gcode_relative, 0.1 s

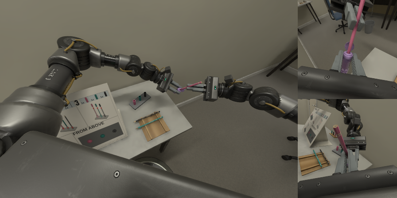R 517 -90 197, 2 99 -12, 89 4 46, 6. L 548 -51 135, 0 -89 -46, -92 18 -36, 23. Base. Head 14 52. Camera 123 18 550, 60 15 -78, 25 -97 0

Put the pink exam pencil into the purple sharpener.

T1 G91 G1 X0.0 Y0.0 Z0.0 A0.0 B0.0 C0.0 S19.9
T2 G91 G1 X0.0 Y0.0 Z0.0 A0.0 B0.0 C0.0 S0.0
